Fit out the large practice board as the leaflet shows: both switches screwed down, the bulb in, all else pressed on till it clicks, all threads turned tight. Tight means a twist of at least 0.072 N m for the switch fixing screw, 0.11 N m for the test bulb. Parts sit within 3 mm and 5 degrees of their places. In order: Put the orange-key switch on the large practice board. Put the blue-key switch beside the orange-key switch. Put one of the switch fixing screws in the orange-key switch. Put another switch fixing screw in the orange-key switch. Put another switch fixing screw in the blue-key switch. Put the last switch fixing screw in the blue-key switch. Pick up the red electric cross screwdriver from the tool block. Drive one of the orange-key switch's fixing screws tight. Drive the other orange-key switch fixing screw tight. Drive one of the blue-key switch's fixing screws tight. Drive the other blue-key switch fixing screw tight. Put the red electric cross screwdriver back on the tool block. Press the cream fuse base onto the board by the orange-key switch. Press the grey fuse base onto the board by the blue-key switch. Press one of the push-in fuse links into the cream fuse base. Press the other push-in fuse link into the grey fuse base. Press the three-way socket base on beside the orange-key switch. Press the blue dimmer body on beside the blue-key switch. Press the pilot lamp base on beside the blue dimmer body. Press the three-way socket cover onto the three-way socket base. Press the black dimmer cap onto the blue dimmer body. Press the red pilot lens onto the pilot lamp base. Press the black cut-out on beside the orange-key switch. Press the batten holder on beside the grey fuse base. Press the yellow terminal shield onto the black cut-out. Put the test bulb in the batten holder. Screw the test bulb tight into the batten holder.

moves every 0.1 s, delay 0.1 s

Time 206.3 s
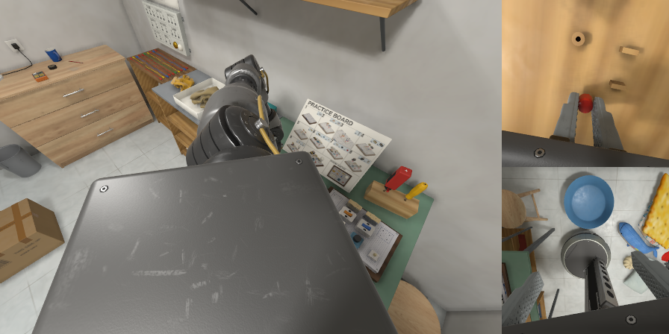C552 R583572146499600500450500413110e549502095 L524697392500600500572500570018e497571391 E580552

L542480457
L547488454
L548493453
L548494453e545513490
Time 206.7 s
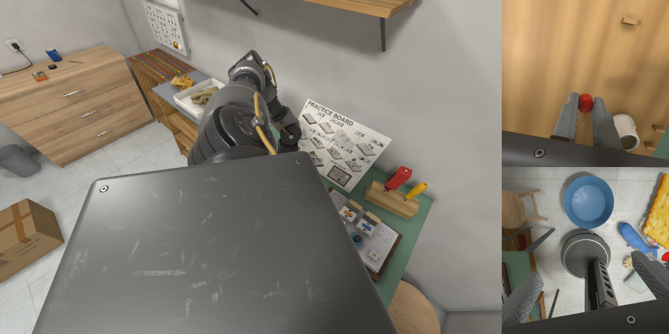C552 R583572146500600500450500413110e549502095 L539689376500600500572500570018e504570391 E580552

L546494453
L547494453
L547494452
L547493453
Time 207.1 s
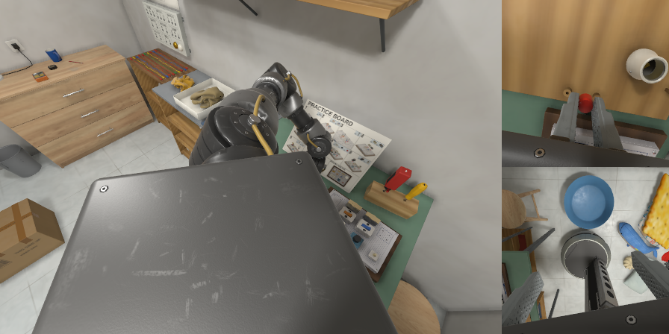C552 R583573146500600500450500414110e549503095 L559687356500600500572500570018e523577386 E580552

L547494452e552510472
L546494453e552507468
L545494454e550506465
L546493453e547505462
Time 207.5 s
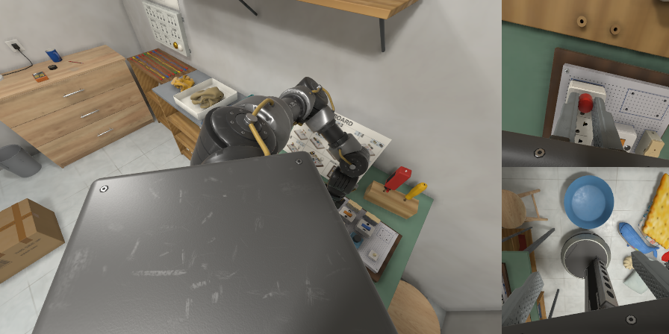C552 R583573146500600500450500413110e549503095 L579684336500600500572500570018e544581374 E580552

L547493452e546503458
L546493453
L547494452
L546496453
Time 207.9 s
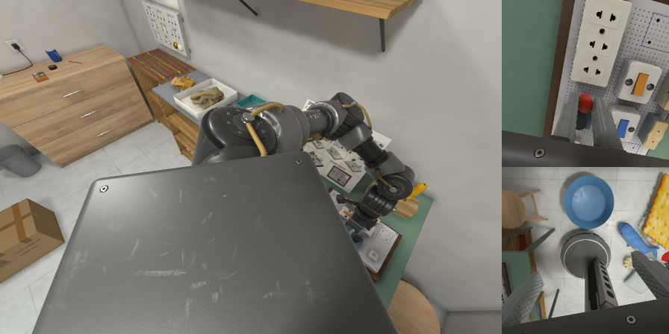C552 R583573146500600500450500413110e549503095 L598681317500600500572500570018e563583357 E580552

L541504458
L535511465
L521517478
L509518491
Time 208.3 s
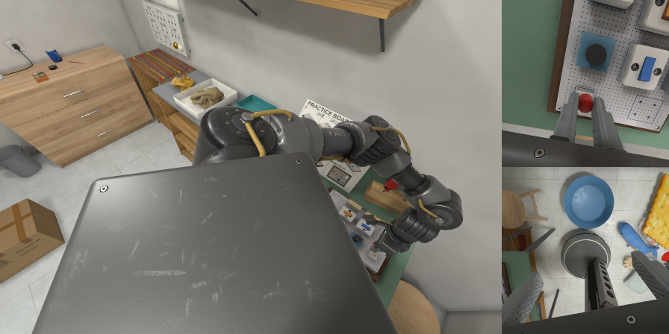C552 R583573146499600500450500413110e549503095 L616682299499600500572501570018e576585335 E580552

L501512500
hold
hold
L500500500
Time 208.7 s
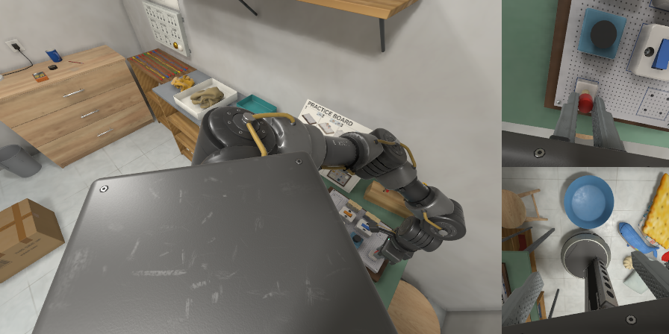C552 R583573146499600500450500413110e549503095 L618687297500600500572500570018e577588330 E580552

hold
L500503499
L500505500
L500506501
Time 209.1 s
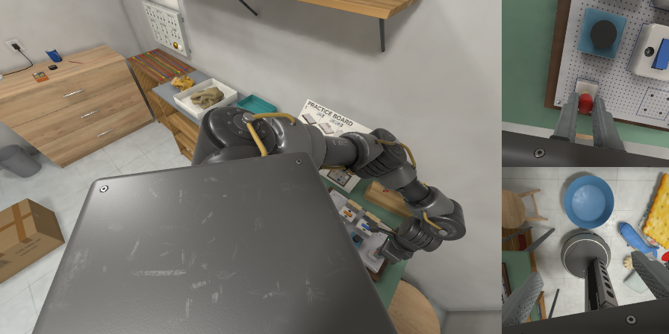C552 R583573146499600500450500413110e549503095 L618688297500600500572500570018e577588330 E580552

L500505500
L500506500
L500506500
L500506500
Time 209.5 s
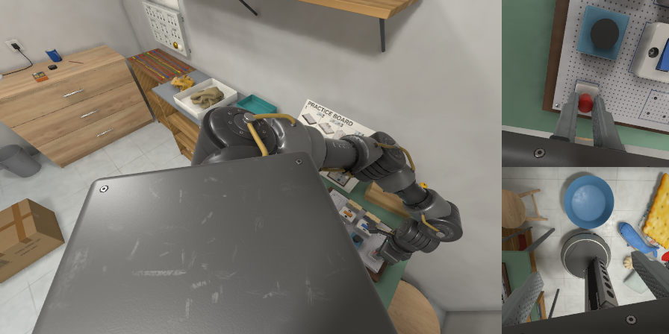C552 R583573146499600500450500413110e549503095 L618690296500600500572500570018e577590328 E580552

L500505500
L500505500500500499500
L500507500
L500510500
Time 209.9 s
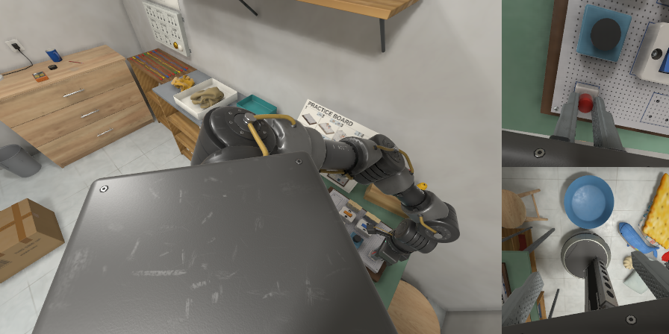C552 R583573146500600500450500413110e549503095 L619692297500600500572500570018e577591328 E580552

L501500500
hold
hold
hold
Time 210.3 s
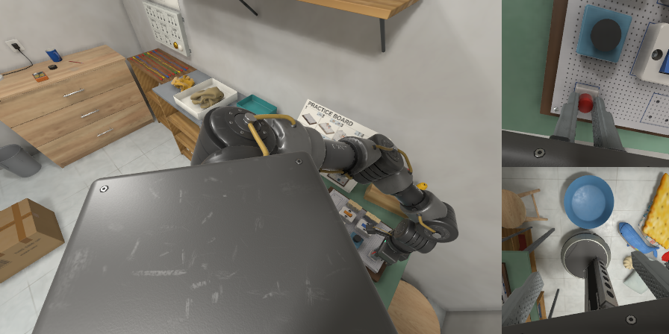C552 R583573146499600500450500413110e549503095 L618692297500600500572500570018e577591328 E580552

hold
hold
L501499500
L501498500
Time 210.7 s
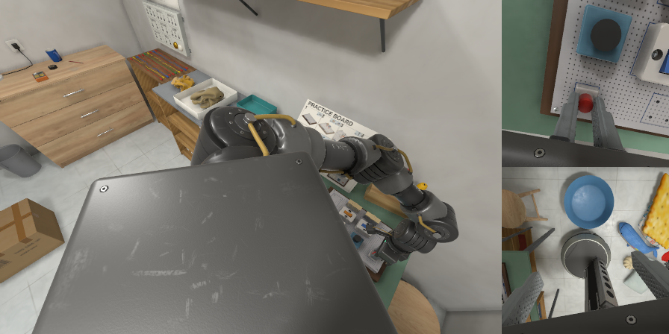C552 R583573146500600500450500413110e549503095 L618692297500600500572500570018e577591328 E580552

hold
hold
hold
L500500500
hold
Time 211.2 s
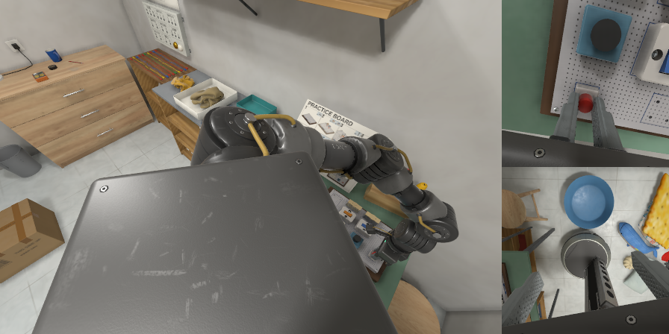C552 R583573146499600500450500413110e549503095 L618692297500600500572500570018e577591328 E580552

hold
hold
L500500500500500500510
L500500500500500500507
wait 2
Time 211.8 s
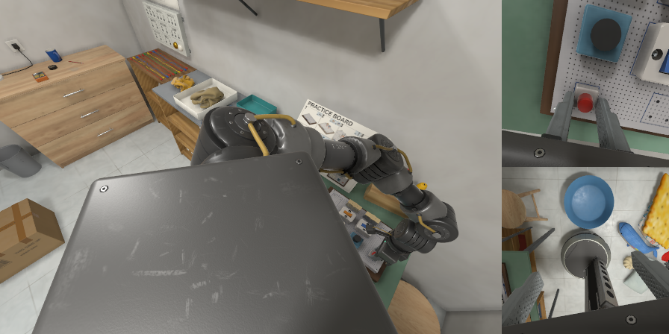C552 R583573146499600500450500413110e549503095 L618692297500600500572500570026e576591328 E580552

L499494500
L499482501
L493472507500503500500
L478471521500510500500
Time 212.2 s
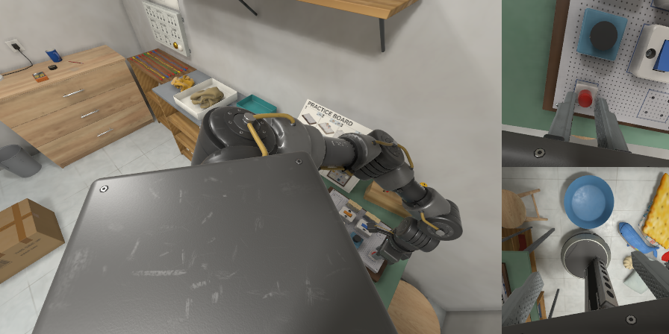C552 R583573146499600500450500413110e549503095 L618687297501600500572499569025e576589330 E580552

L463477534500516501500
L455487542500519501500
L452495544500521501529
L451499544499521501500e464489549
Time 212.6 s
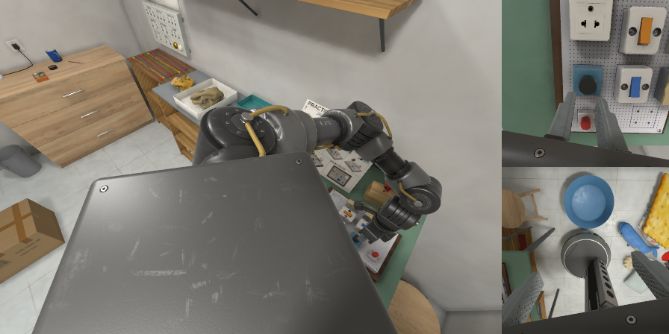C552 R583573146499600500450500413110e549503095 L603679311501600501586499551025e569583349 E580552

L452499543499521500500
L453498543500521500500
L452499543500521501500
L451499545500521501500
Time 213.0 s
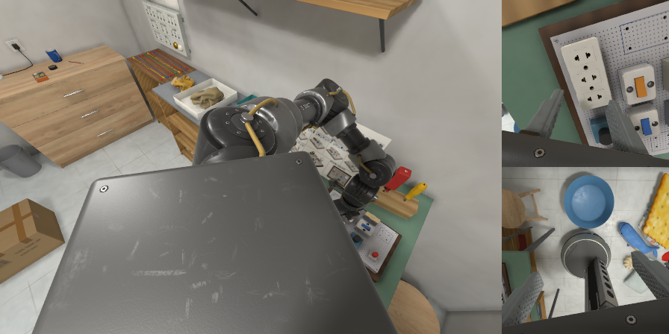C552 R583573146499600500450500413110e549503095 L583678329501600500598499522054e553579369 E580552

L451499544500521500500
L452498543500520500500
L452498543500520501500
L452498544500521500500
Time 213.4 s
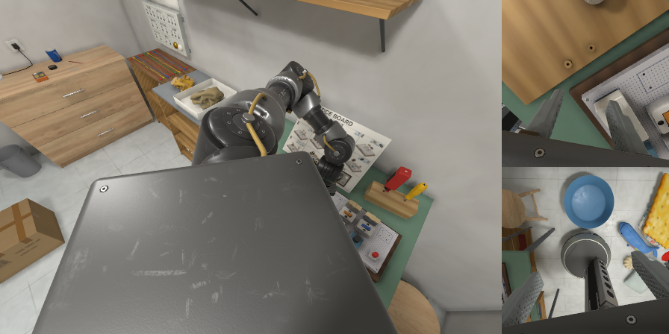C552 R583573146499600500450500413110e549503095 L563678348500600500600500492054e531574383 E580552

L452499543500522500500
L452499544500521500500
L453498544500521500500
L452498544500521500500
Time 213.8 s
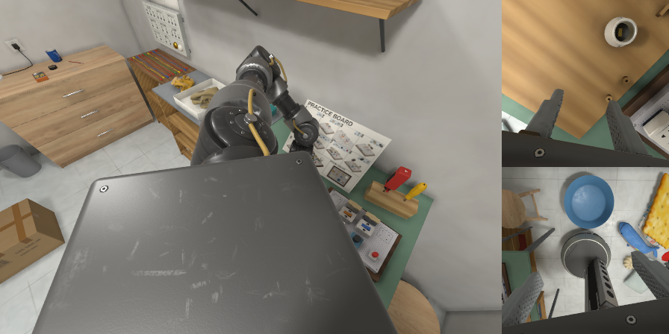C552 R583573146499600500450500413110e549503095 L543677366500600500593500463054e508567391 E580552

L452498543500521500500
L453499543500521500500
L453498544500521500500
L453498543500521500500
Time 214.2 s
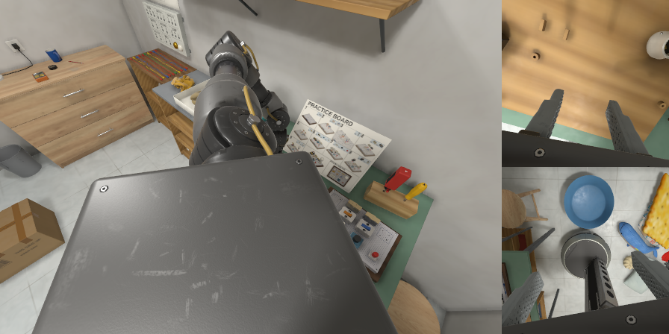C552 R583573146499600500450500413110e549503095 L523677385500600500577500436054e487559393 E580552

Re500500501 L452499544500521500500e469487495
L453500543500521500500
L455502541500520500500
L458509537500518500500
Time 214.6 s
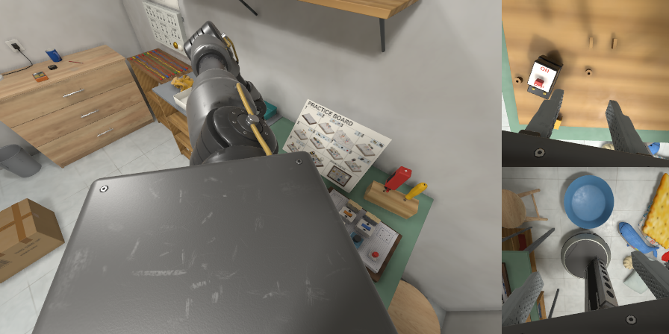C552 R583573146499600500450500413110e549503095 L503676403500600500555500416054e475553391 E580552

L468515530501515500500
L482519518501509500500
L493517507
L499509501500501500500
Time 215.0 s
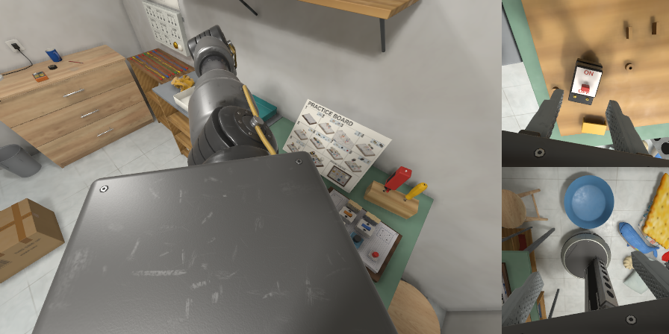C552 R583573146500600500450500413110e549503095 L491683413500600500539500408054e476555391 E580552

hold
hold
hold
hold
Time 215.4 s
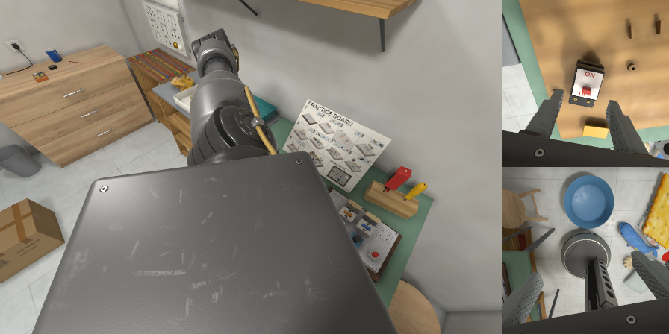C552 R583573146499600500450500413110e549503095 L491684414500600500538500408054e478556392 E580552

L500512500
L500524500
L501532500
L500532500e518529498
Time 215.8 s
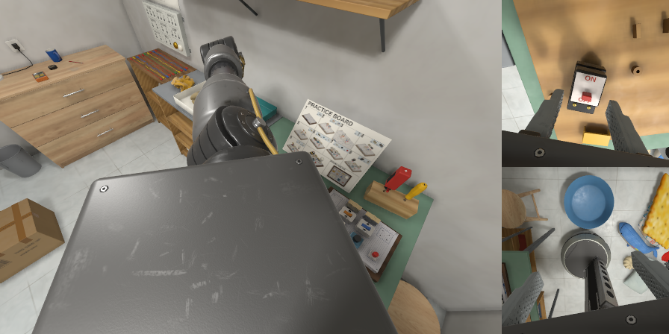C552 R583573146500600500450500413110e549503095 L491690414500600500538500408054e482560392 E580552

L500527499
L498517499
L501508500
hold
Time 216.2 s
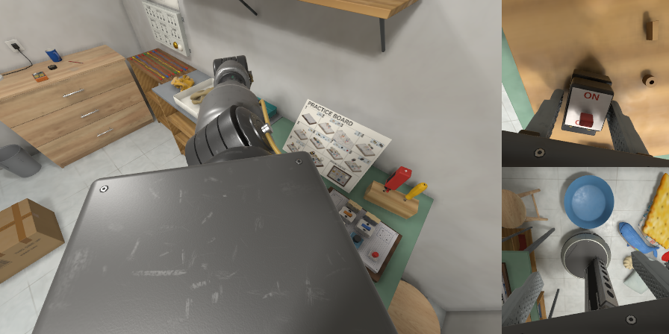C552 R583573146499600500450500413110e549503095 L491700413500600500538500408054e488570391 E580552

hold
L501499500500500500460
L500500500500500500460
L500500500500500500460
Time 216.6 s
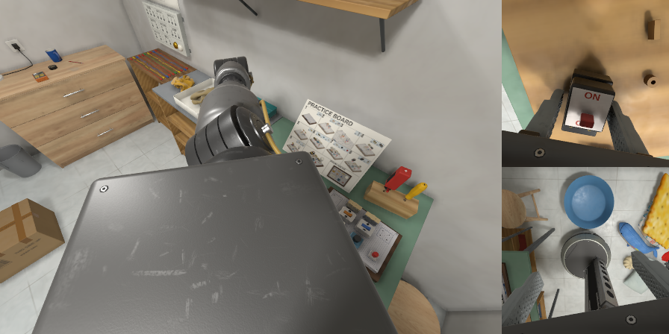C552 R583573146499600500450500413110e549503095 L491700413500600500538500408054e489571391 E580552

L500500500500500500460
L500500500500500500490
L500500500500500500490
L500500500500500500490
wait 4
L501487499
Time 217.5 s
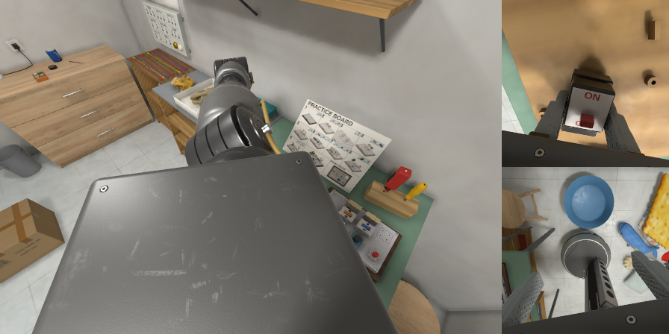C552 R583573146499600500450500413110e549503095 L491700413500600500538500408042e489571391 E580552

L505475497
L521471488500497500500
L540474477500495500500
L554481470500495500500
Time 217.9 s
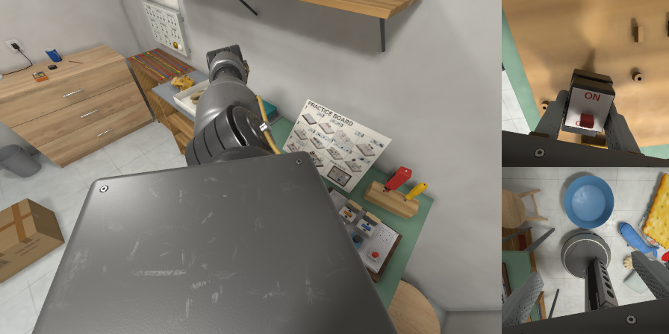C552 R583573146500600500450500413110e549503095 L495693411500600500540500408042e485563392 E580552

L557490469500495500500
L559496469499494500500
L559496469499494500500
L558496468500494500500
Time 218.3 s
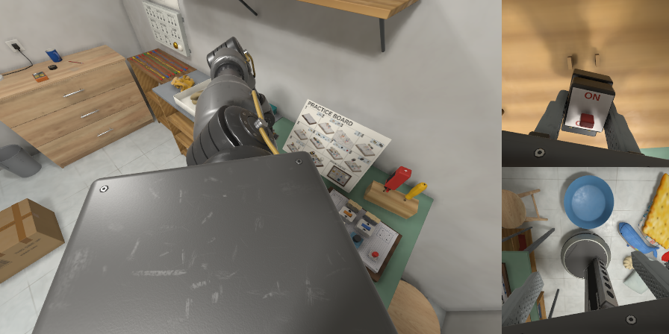C552 R583573146499600500450500413110e549503095 L518687399500600500547500412042e488562393 E580552

L558496467500494500500
L559496467500494500500e542514496
L558496468500494500500
L559495468500494500500
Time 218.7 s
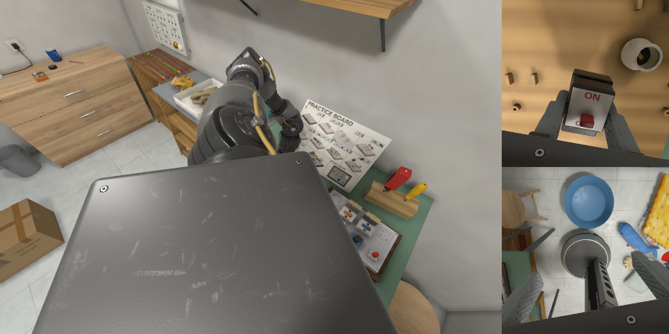C552 R583573146500600500450500413110e549503095 L542686385500600500555500416042e503568391 E580552

L557496469500494501500
L559496468500495500500
L558496468500495500500
L558496468500494500500
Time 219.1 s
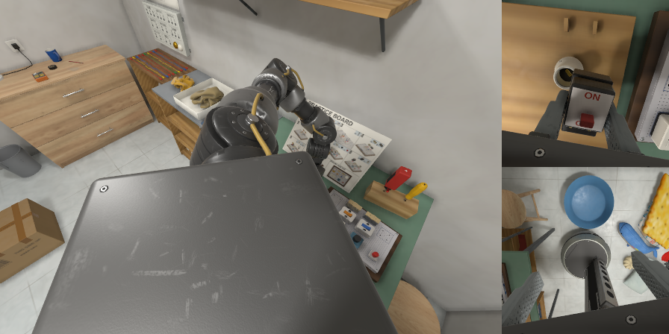C552 R583573146500600500450500413110e549502095 L567684372500600500561500421042e522574386 E580552

L557498469501494500500
L551506472501495500500
L543514476500496500500e542513469
L526518486500497500500
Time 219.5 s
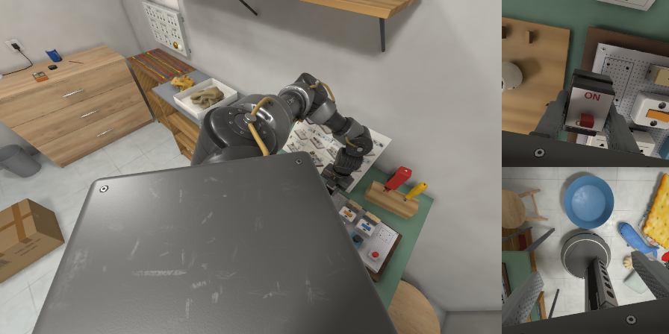C552 R583573146500600500450500413110e549502095 L590684359500600500568500426042e543580376 E580552

L511517494
L501511499
hold
hold
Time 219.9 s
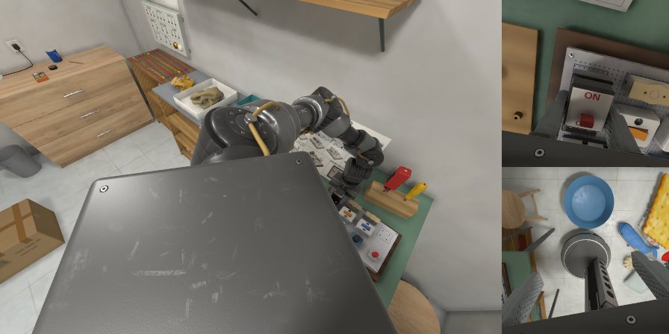C552 R583573146499600500450500413110e549503095 L597691355499600500570501428042e550584368 E580552

L500500500
hold
hold
L500502500
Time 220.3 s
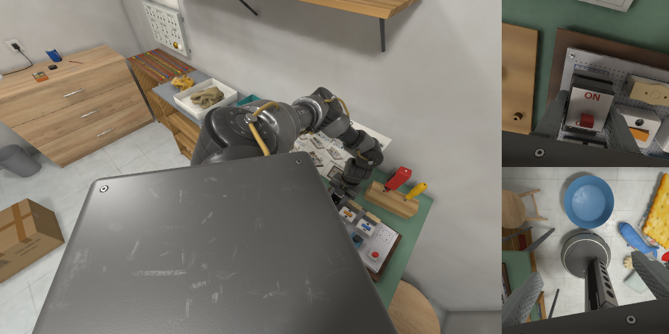C552 R583573146499600500450500413110e549503095 L597691355500600500570500428042e551584368 E580552

L500504500500500499500
L500505500
L500505501
L500505500
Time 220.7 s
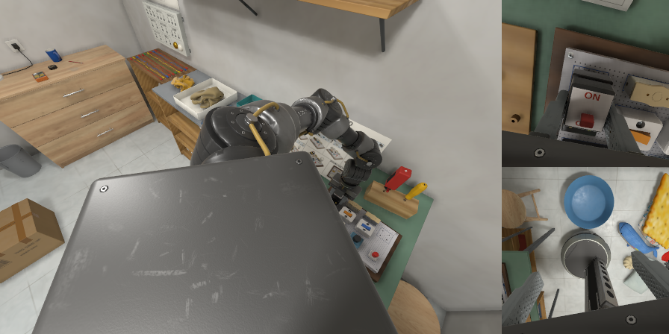C552 R583573146499600500450500413110e549503095 L597692355500600500570500428042e551585368 E580552

L500505500
L500505500
L500505500
L500507500
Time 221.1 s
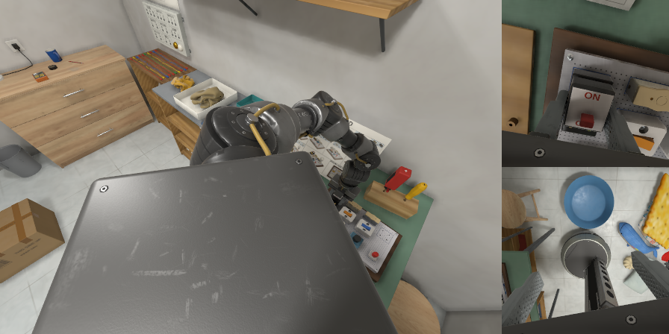C552 R583573146500600500450500413110e549503095 L597694356500600500570500428042e551586367 E580552

L500510500
L500512500
L500514500
L501501501
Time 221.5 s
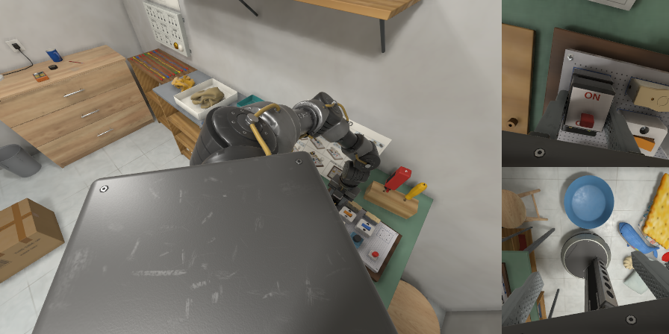C552 R583573147500600500450500413110e550503096 L598695356500600500570500428042e552587367 E580552

hold
hold
hold
hold
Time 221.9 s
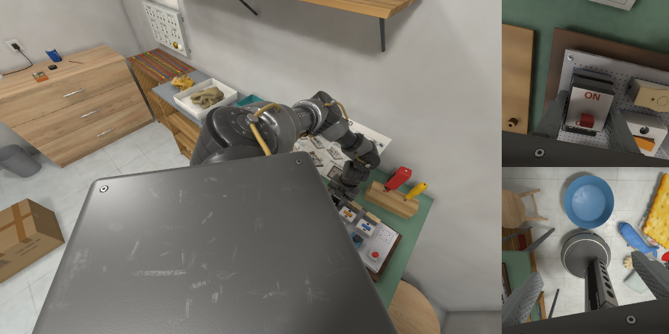C552 R583573146499600500450500413110e549503095 L597694355500600500570500428042e551586367 E580552

hold
L501499500
L501498500
hold
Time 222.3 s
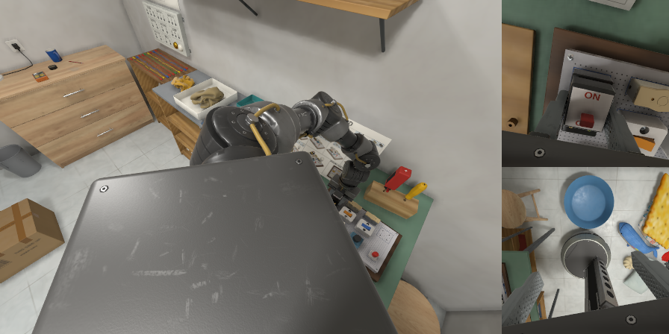C552 R583573146500600500450500413110e549503095 L597695356500600500570500428042e551587367 E580552

hold
hold
L500499499
hold
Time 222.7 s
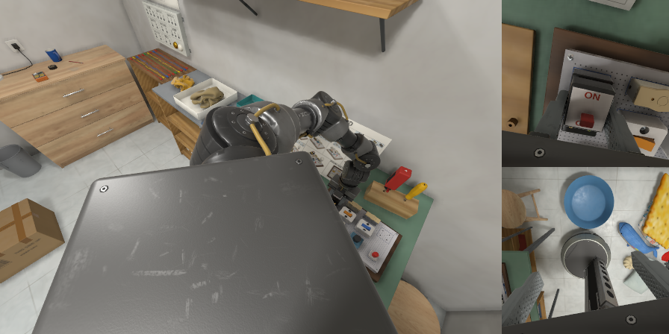C552 R583573146499600500450500413110e549503095 L597695356500600500570500428042e551586367 E580552

hold
hold
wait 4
L500500500500500500510
L500500500500500500507
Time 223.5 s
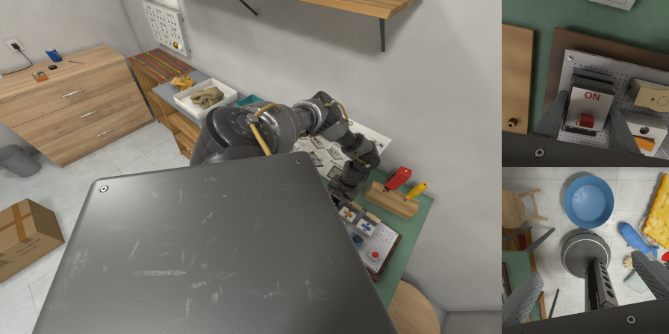C552 R583573146499600500450500413110e549503095 L597695355500600500570500428042e551586367 E580552

hold
L499500500
L499497500
L500484501
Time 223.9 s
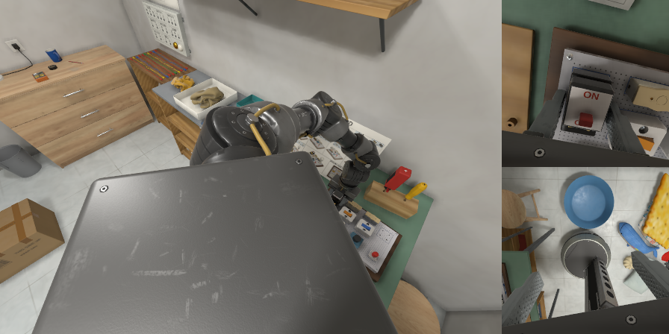C552 R583573146499600500450500413110e549503095 L597694355500600500570500428049e551587367 E580552

L499470502
L494460505500498500500
L484459511500495500500
L468473523500489501500
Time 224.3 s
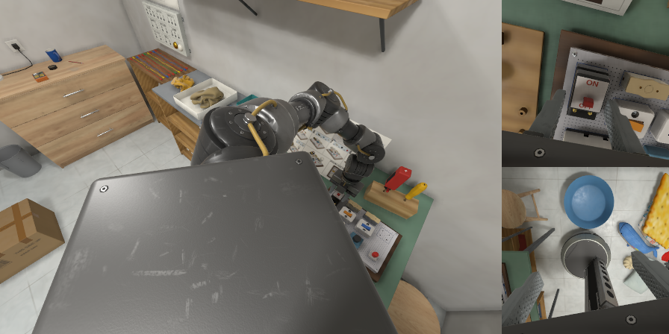C552 R583573146499600500450500413110e549503095 L596684356501600500570500429049e548580372 E580552

L453492535499484501500
L445503541499481501500
L446508540500481500500
L451513536500482500500
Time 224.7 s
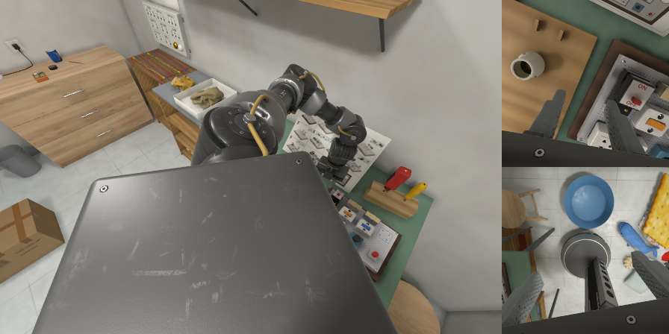C552 R583573146499600500450500413110e549503095 L579677369500600500583500445049e531575384 E580552

L459516530500485500500
L475518518500491500500
L489517508500496500500
L497511503
